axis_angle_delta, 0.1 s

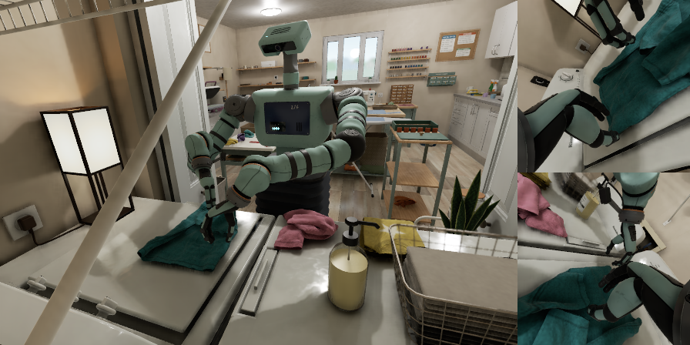R 470 -138 104, 4 1 -100, 79 61 3, 34, tips 13 16 104, 17 63 105, 4 62 105. L 595 -33 81, 19 3 -98, -32 95 -4, 29, tips 12 -19 105, 17 -60 106, 3 -60 105. Base. Camera 1065 296 470, -86 -38 -35, -38 92 -6

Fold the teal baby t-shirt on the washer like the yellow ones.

right position: 0.1 0.2 -0.1; rotation: -0.09 0.98 0.20 2.1; gripper: 3.4; thumb: 0.0 0.0 0.0; index: 0.0 -0.1 0.0; middle: 0.0 0.0 0.0
left position: 0.8 0.1 -0.3; rotation: 0.26 0.81 -0.53 1.4; gripper: 3.0; thumb: 0.0 0.0 0.0; index: 0.0 0.0 0.0; middle: 0.0 0.1 0.0
base: 0.0 0.0 0.0
